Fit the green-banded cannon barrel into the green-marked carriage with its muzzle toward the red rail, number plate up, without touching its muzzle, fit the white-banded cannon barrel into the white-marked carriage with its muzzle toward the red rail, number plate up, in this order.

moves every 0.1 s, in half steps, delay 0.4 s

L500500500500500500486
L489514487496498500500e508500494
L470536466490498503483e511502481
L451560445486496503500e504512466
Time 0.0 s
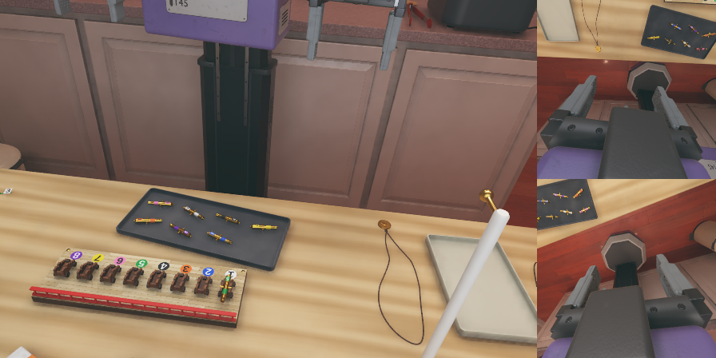C536 R428548426500600500403500525094e377477491 L534549389500600500403500525094e509469465

L438576429482494505486e503518456
L431582422478494505500e499524448
L429582420476494505485e493530446
L431582422476494503500e493534442
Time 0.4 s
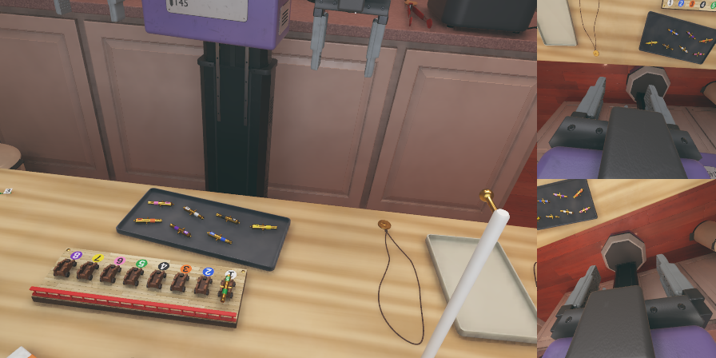C536 R428548426500600500403500525094e377477491 L530553386499600497403500524066e510469464

L431582422476494503489e493540440
L429582422476494505500
L429582422476494505500
L431584422476494503500
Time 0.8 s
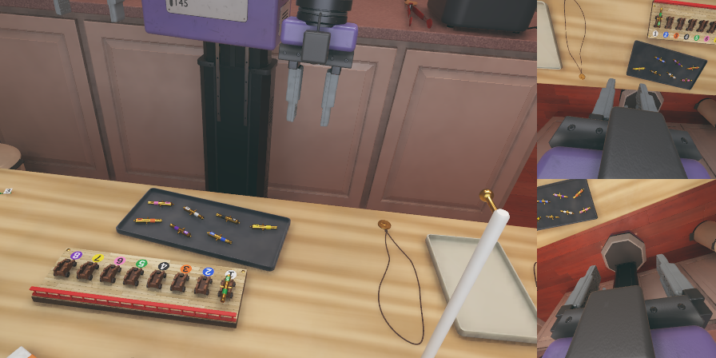C536 R428548426500600500403500525094e377477491 L518568372497599485402500521037e510473455

L434588426476494503500
L440592431478494503500e479572445
L449596441478494503500
L463588456480496503500
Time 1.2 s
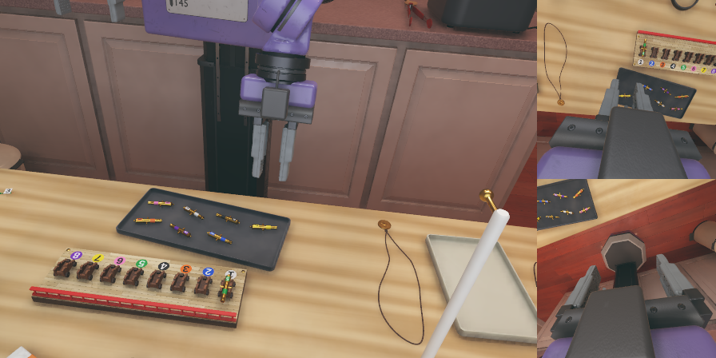C536 R428548426500600500403500525094e377477491 L505583358495596471401500517026e507481444

L479576475484496503500
L491550490488498501500
L498524498
L500506500
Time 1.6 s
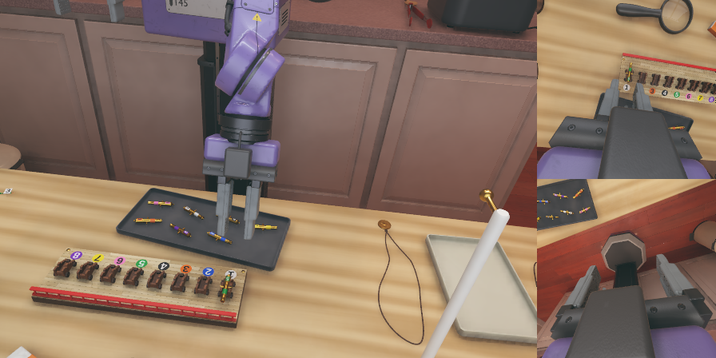C536 R428548426500600500403500525094e377477491 L495600346495591459401500513026e502495434

hold
hold
L500518496500500500492
L500532494
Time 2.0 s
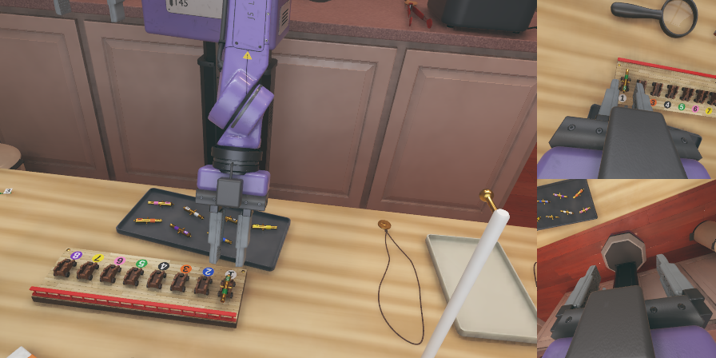C536 R428548426500600500403500525094e377477491 L493608344495588454401500512026e501502430

L500540494
L500536496
L500528498
L500522500
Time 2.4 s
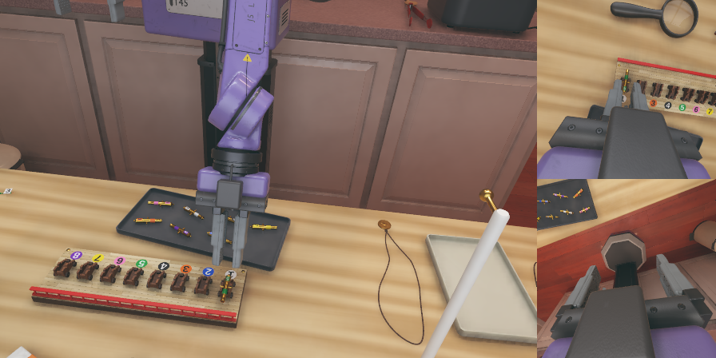C536 R428548426500600500403500525094e377477491 L493610344495588453401500512018e501502430

L500514500
L500512500
hold
hold
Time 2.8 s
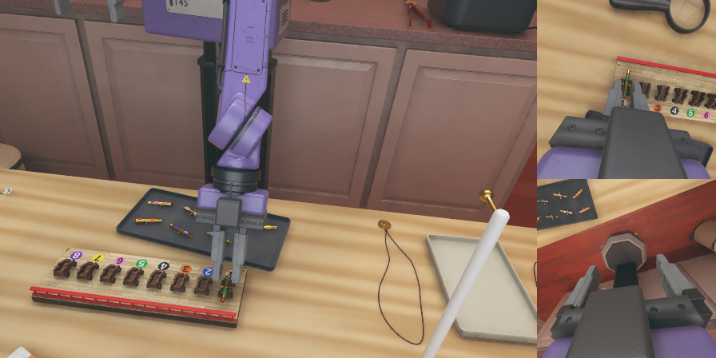C536 R428548426500600500403500525094e377477491 L493616343495588454401500512018e501507427

hold
L500500502500500500482
hold
hold
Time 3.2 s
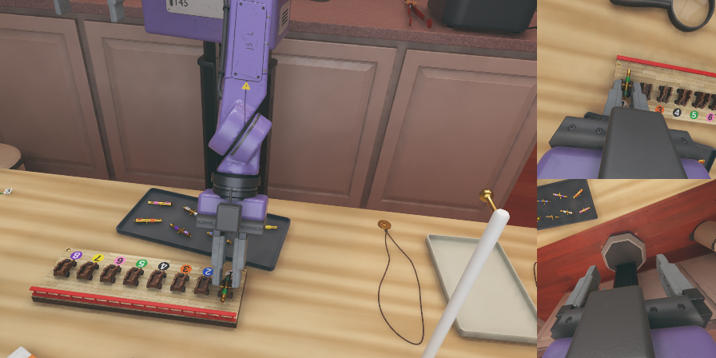C536 R428548426500600500403500525094e377477491 L493618343495588453401500512018e501509426

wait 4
Le514496495
Le524494493
Le529494490
Le527494490
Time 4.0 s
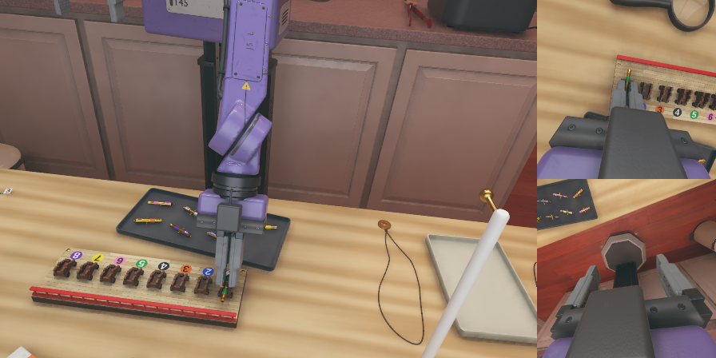C536 R428548426500600500403500525094e377477491 L493618343495588453401500512008e501509426

Le525496491
Le524498491
Le526498493
Le526498493
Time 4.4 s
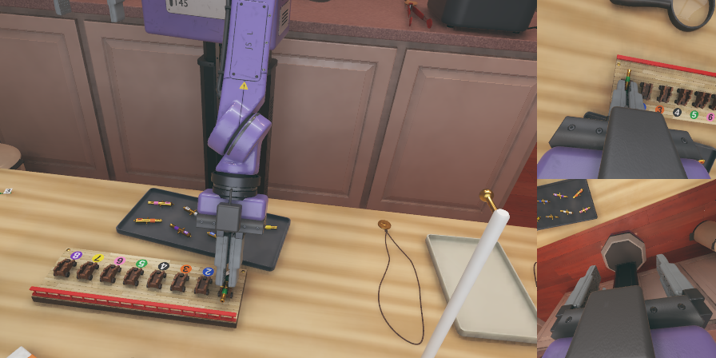C536 R428548426500600500403500525094e377477491 L493618343495588453401500512008e505508425

Le526498493
Le529500490
L500500500e531500490
Le535502490
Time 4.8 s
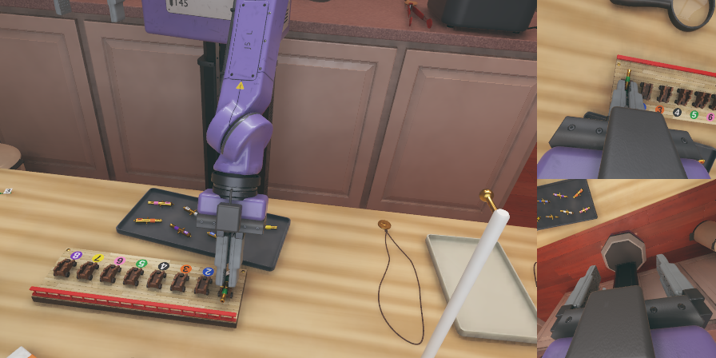C536 R428548426500600500403500525094e377477491 L493618343495588453401500512008e509508424

Le539504490
L500498500e547506489
L500488500e542498494
L498476500e528488500
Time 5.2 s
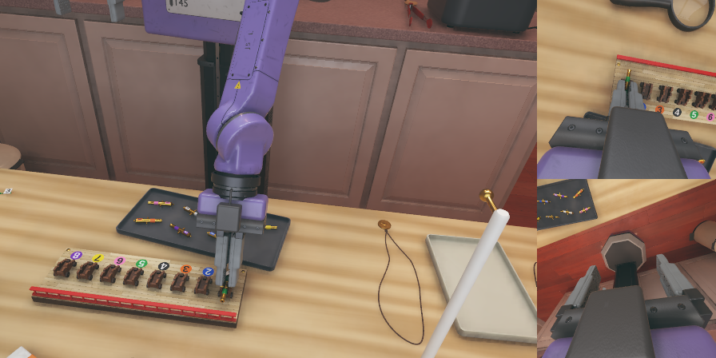C536 R428548426500600500403500525094e377477491 L493618343495588453401500512008e514508422

L474464503e502482506
L444462507
L410472509
L390486510
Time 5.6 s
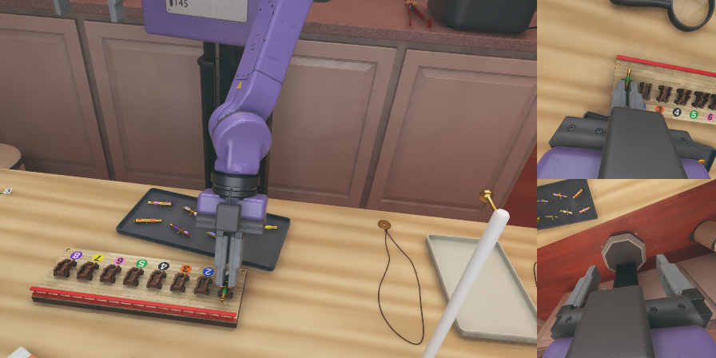C536 R428548426500600500403500525094e377477491 L493618343495588453401500512008e521508420

L379500513
L379504513e434534506
L397512512e450540503
L420518509e462542500
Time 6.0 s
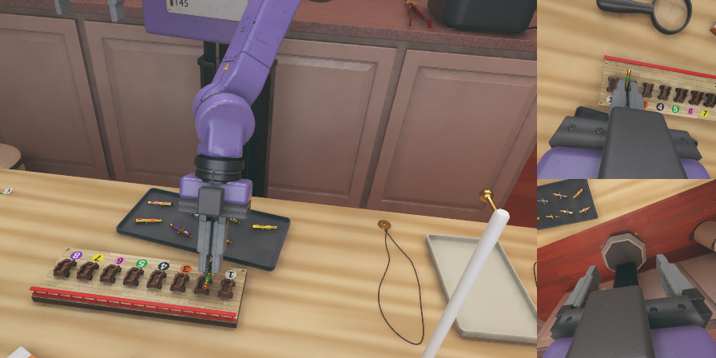C536 R428548426500600500403500525094e377477491 L485612344495588453401500512008e519506422

L452524505
L476524501
L494518500
hold
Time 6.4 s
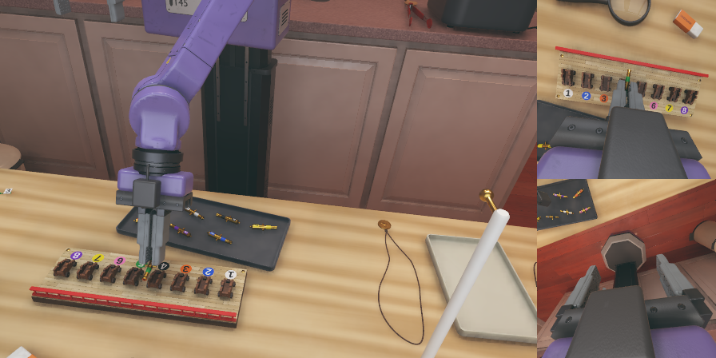C536 R428548426500600500403500525094e377477491 L463612346495588454401501512008e507511423

hold
hold
L500500500
L502504500
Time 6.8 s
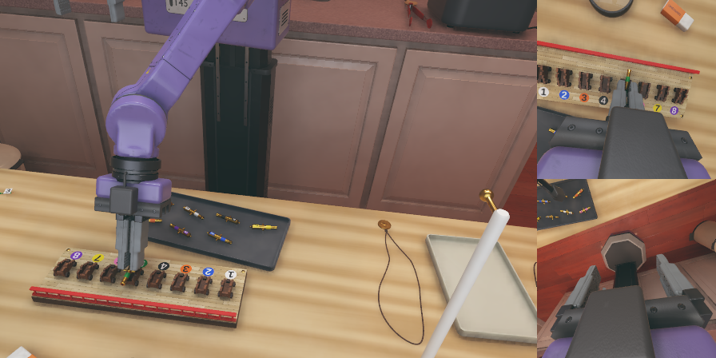C536 R428548426500600500403500525094e377477491 L457617347495588454401501512008e504517423

L502506500
L500506500
L500506500
hold
L500504500
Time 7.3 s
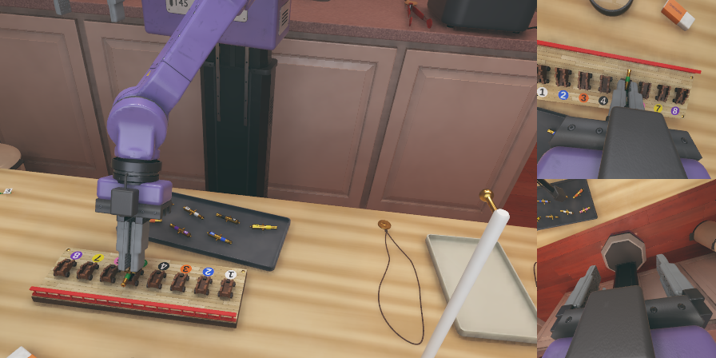C536 R428548426500600500403500525094e377477491 L457617347495588453401500512008e503517423

hold
hold
hold
L500500502500500500513
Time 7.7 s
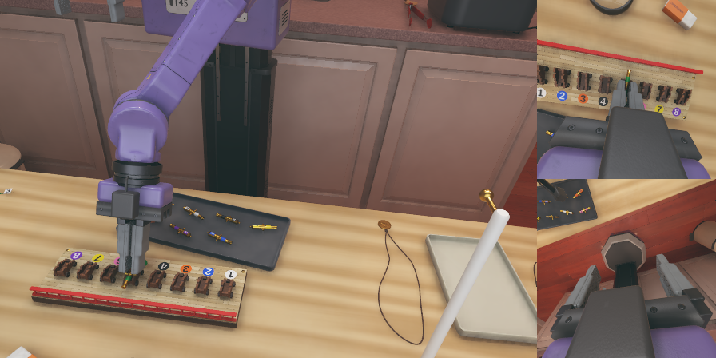C536 R428548426500600500403500525094e377477491 L457618347495588453401500512008e503518423

hold
hold
hold
hold
hold
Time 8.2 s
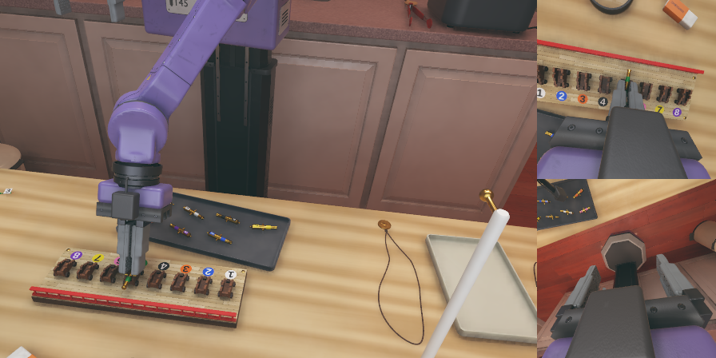C536 R428548426500600500403500525094e377477491 L457618347495588453401500512019e503518423

L502484502500496500500
L504468508500490500500
L507460522500480500500
L512468537500468500505
L517480549500460500500
L521490555500458500500e474464530
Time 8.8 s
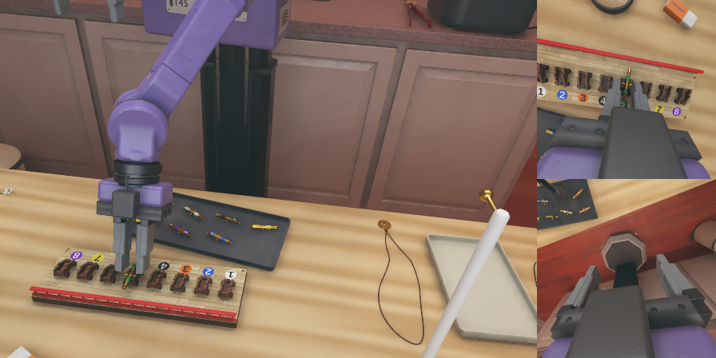C536 R428548426500600500403500525094e377477491 L457617347495588453401500510021e503517423

L523496557500458500500e481472523
L521500557500458500500e487478519
L521500559500456500500e487482517
L521500559500456498500e493484512
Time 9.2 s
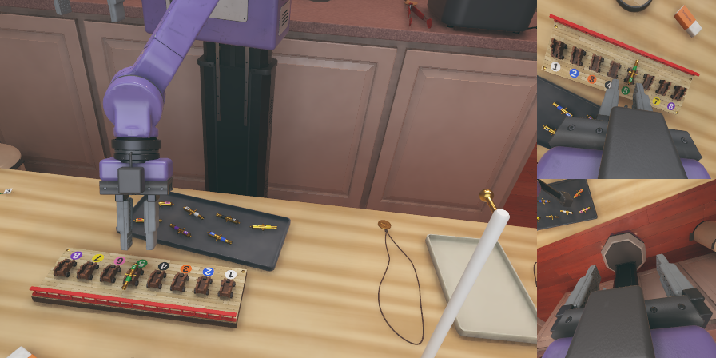C536 R428548426500600500403500525094e377477491 L460612354504588453400500491026e499509428

L521500559502458498500e497486510
L519500559502458500500e498488508
L519502559502458500500e500490506
L520502561500458500500e502492504
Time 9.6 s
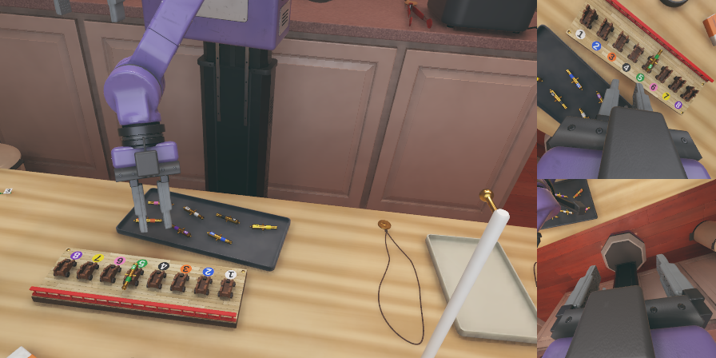C536 R428548426500600500403500525094e377477491 L464611364516588456407499464026e496504432

L520500561500458498500e504492502
L519500559500458500500e498492506
L519502557502460500500e493492510
L517502551502464500500e489492513
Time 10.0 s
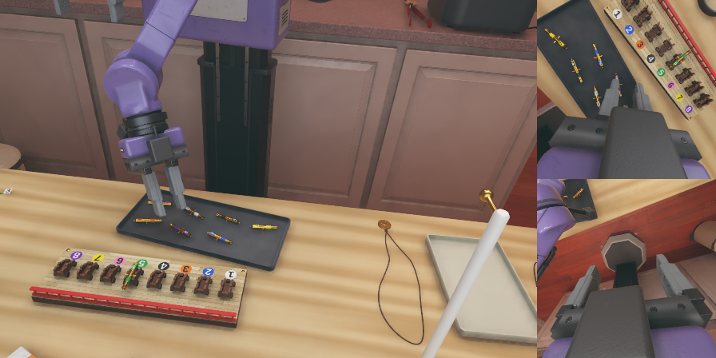C536 R428548426500600500403500525094e377477491 L468612375527588462419500441026e495502434

L510500533500476498500e492496508
Le498498502
hold
hold
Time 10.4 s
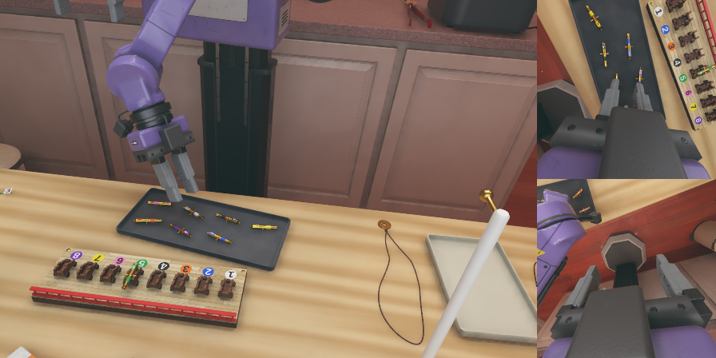C536 R428548426500600500403500525094e377477491 L471612386536588470437500422026e495500435

hold
L500520502500500500492e501514490
L500538502e505528480
L500548502
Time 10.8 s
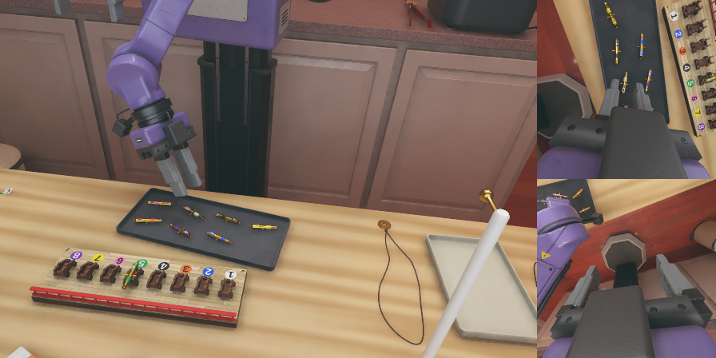C536 R428548426500600500403500525094e377477491 L472612389539588473443500418026e494499436

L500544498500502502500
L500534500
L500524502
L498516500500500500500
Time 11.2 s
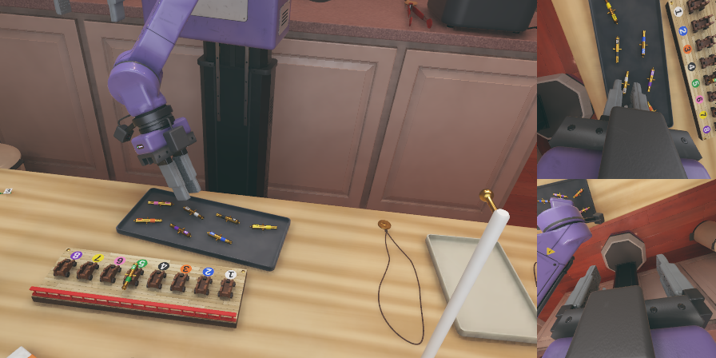C536 R428548426500600500403500525094e377477491 L472616389539588473443500418018e494502434

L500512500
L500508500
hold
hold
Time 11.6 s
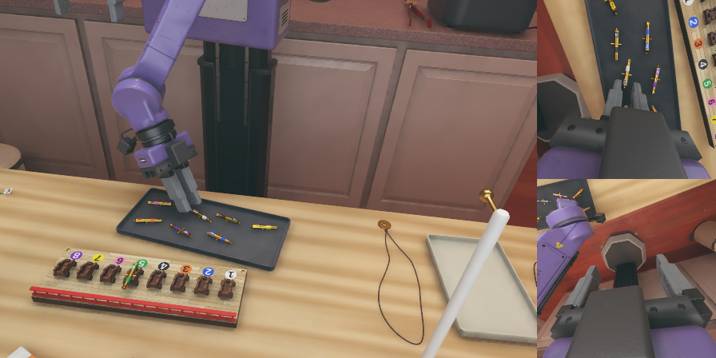C536 R428548426500600500403500525094e377477491 L472622389538588473443500418018e493506433

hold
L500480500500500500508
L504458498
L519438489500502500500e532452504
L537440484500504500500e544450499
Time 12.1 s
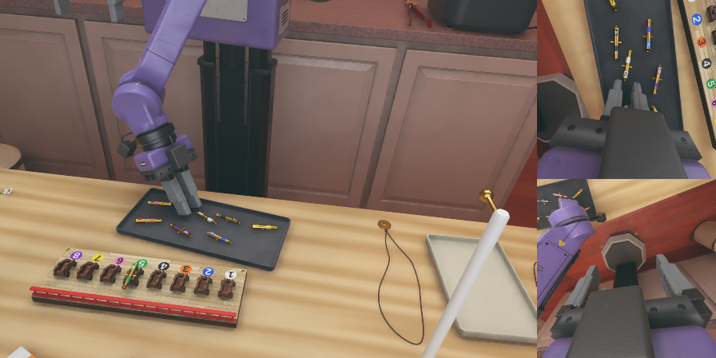C536 R428548426500600500403500525094e377477491 L472623389539588473443500418018e493508432

L541474482
L531512486500502500500
L516526493
hold
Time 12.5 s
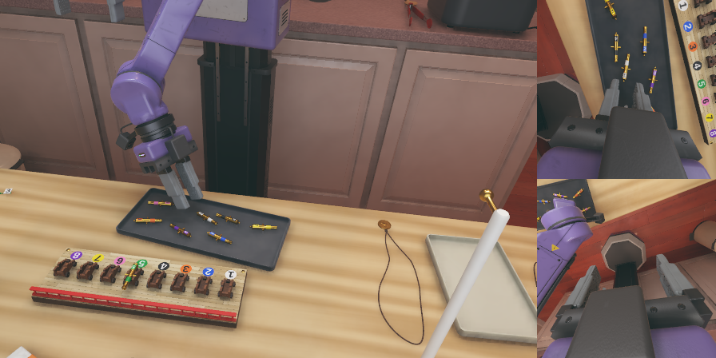C536 R428548426500600500403500525094e377477491 L473617389538588473442500418026e495503433

hold
hold
hold
L500514498500500500492
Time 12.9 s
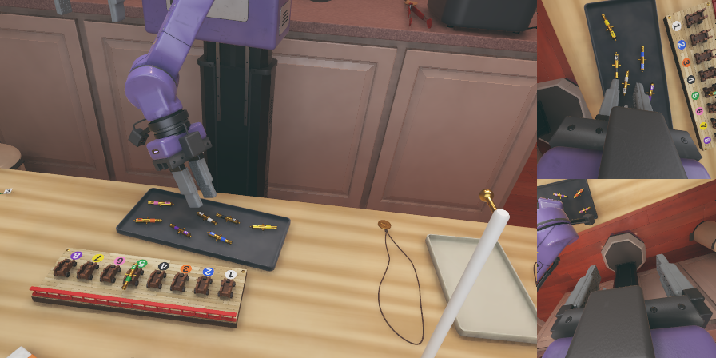C536 R428548426500600500403500525094e377477491 L479616386538588472441500419026e499501432

L500528498
L500534500500498500500
L500528500
L498520500
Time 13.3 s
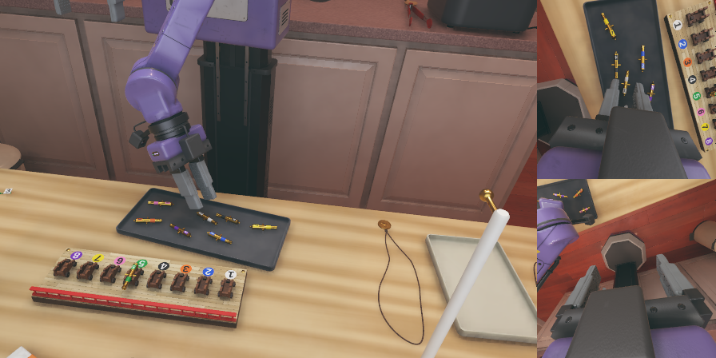C536 R428548426500600500403500525094e377477491 L479616386538588472441500419026e499501432

L500514502
L500508500
hold
hold
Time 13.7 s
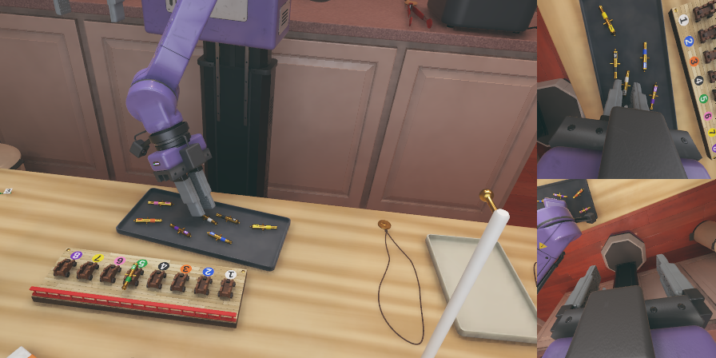C536 R428548426500600500403500525094e377477491 L479621385538588472442500419018e497505431

hold
L500500500500500500482
hold
hold
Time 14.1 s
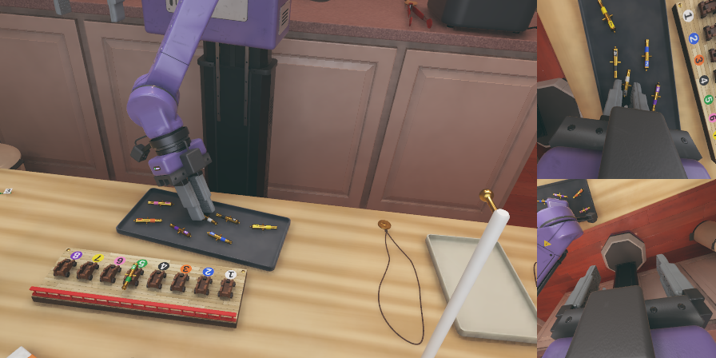C536 R428548426500600500403500525094e377477491 L479623386538588472442500419018e496506431

hold
hold
hold
L500486502
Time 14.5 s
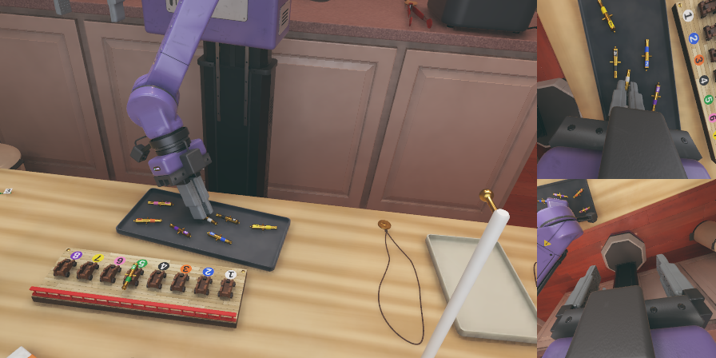C536 R428548426500600500403500525094e377477491 L479623385538588472442500419007e496506431

L500472500500504500500e514480501
L502454492500516500500
L505446482500528500500
L512450465500538500500
L517462451500540500500
L523478439500542500500e551490483
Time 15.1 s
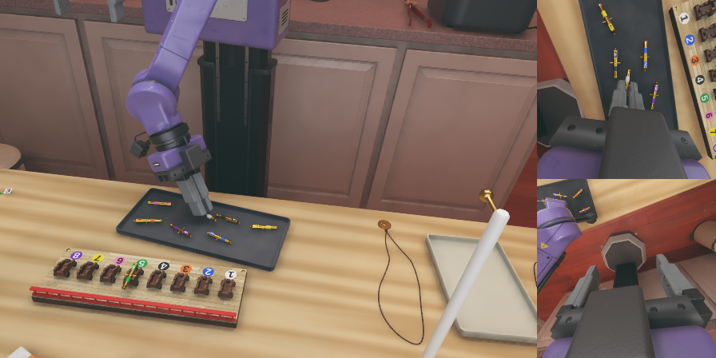C536 R428548426500600500403500525094e377477491 L479620385538588472441500420007e497505431

L524490434500542500500e555500477
L524498433500542500500
L524500433500542500500
L524500433500542500500
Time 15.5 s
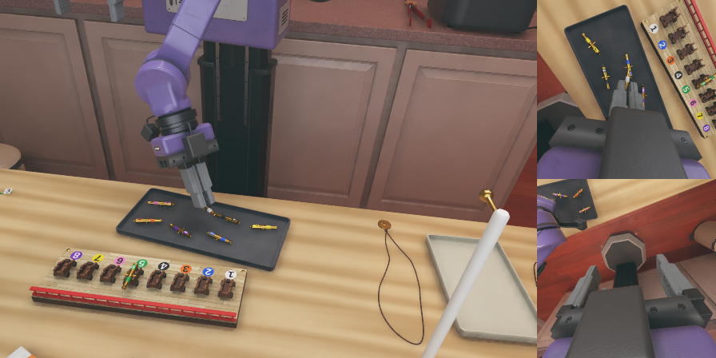C536 R428548426500600500403500525094e377477491 L481612379530588464424500435007e503497431

L524500433500542500500
L524500434498542500500
L524500433498542500500e565526476
L522502435500542500500
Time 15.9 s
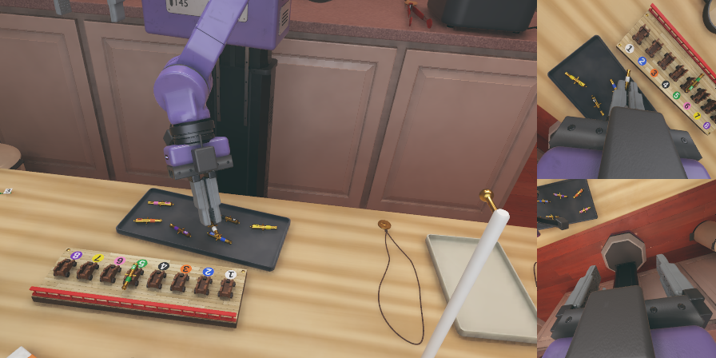C536 R428548426500600500403500525094e377477491 L485611366520588458409500458007e513498427

L522504437500540500500
L521512443500538502500
L517518451498534502500
L510522467498526500500
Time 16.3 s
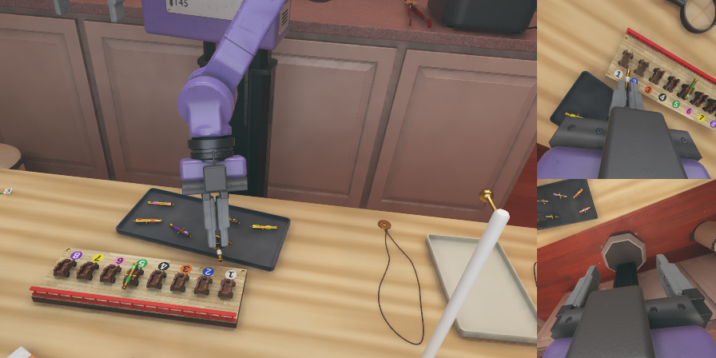C536 R428548426500600500403500525094e377477491 L489612354508588454401501484007e523502423

L503522486
L500516496500506500500
hold
hold
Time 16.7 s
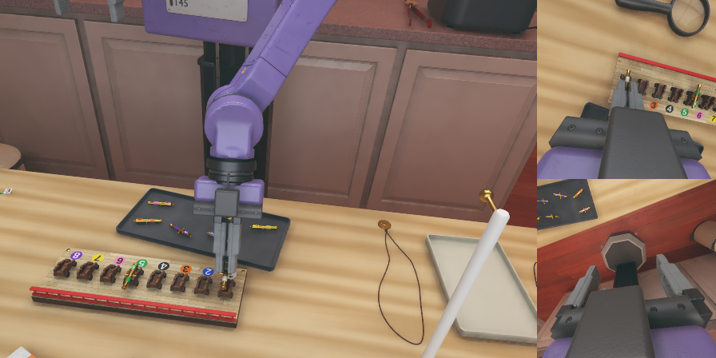C536 R428548426500600500403500525094e377477491 L493614344497588453400500507007e534509419

hold
L502502502
L502504502
L500506500
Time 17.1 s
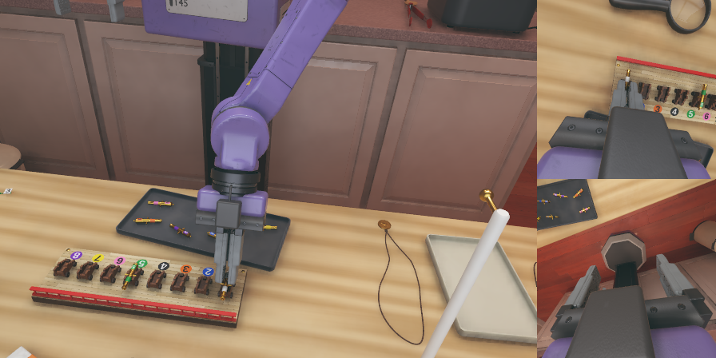C536 R428548426500600500403500525094e377477491 L493617343495588453401500511007e535513418

L500506500
L500504500
L500504500
hold
hold
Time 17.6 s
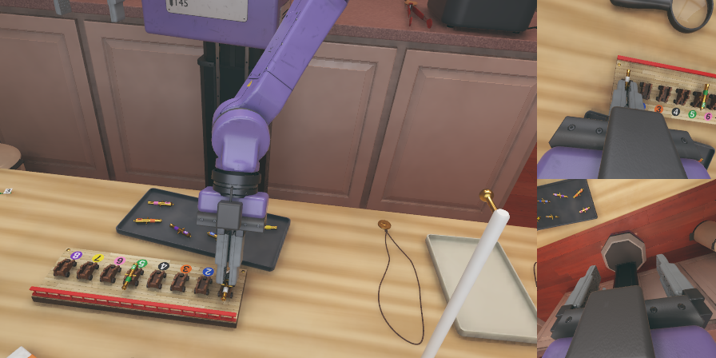C536 R428548426500600500403500525094e377477491 L493617343495588453401500511007e535513417

hold
L500502502500500500514
hold
hold
hold
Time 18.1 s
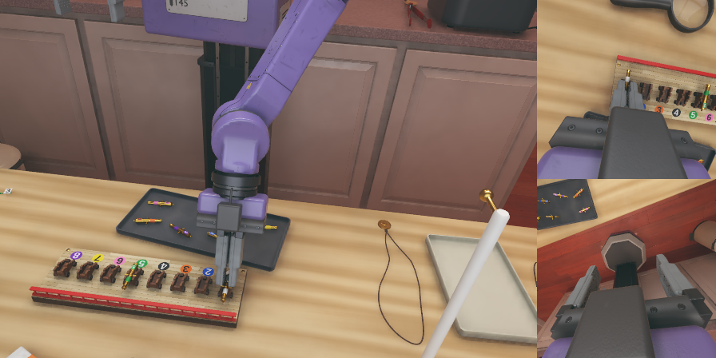C536 R428548426500600500403500525094e377477491 L493618343495588453401500511007e535513417

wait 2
L500484500
L500468500500500500513
L502446508e523466513
L505432520500500500521e529452520
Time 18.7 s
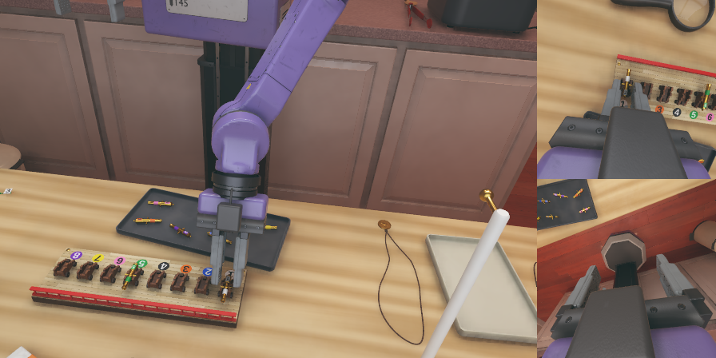C536 R428548426500600500403500525094e377477491 L493618343495588453401500511021e535513417

L508420534e536438530
L511420545500500500510e534432536
L513432549e532440536
L513448543
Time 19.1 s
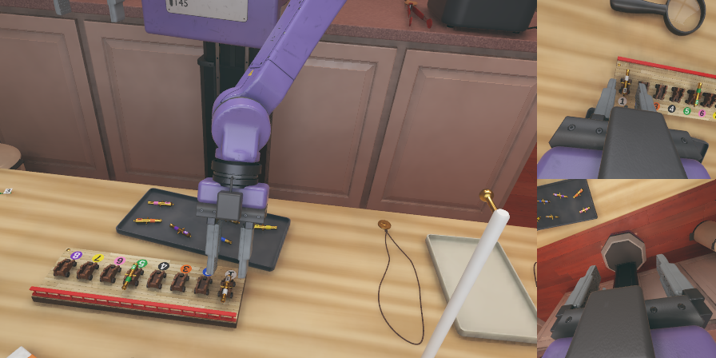C536 R428548426500600500403500525094e377477491 L493612344495588453401500511048e536510418

L508470528
hold
hold
hold
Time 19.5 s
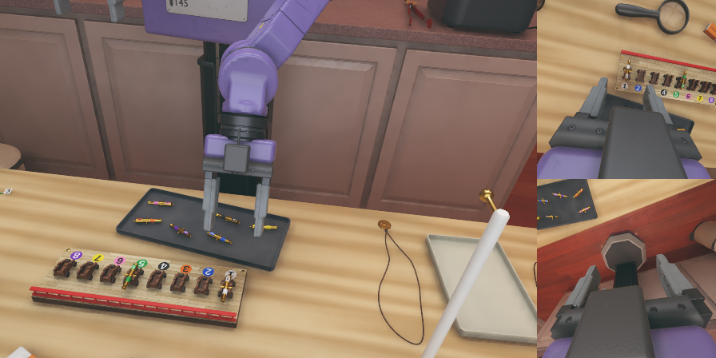C536 R428548426500600500403500525094e377477491 L495599350494588453401500511060e542499424

hold
hold
hold
hold
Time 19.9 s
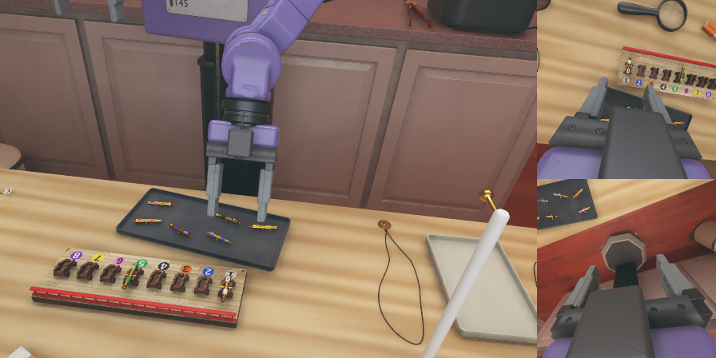C536 R428548426500600500403500525094e377477491 L496596354495588453401500511060e544495427

hold
hold
hold
hold
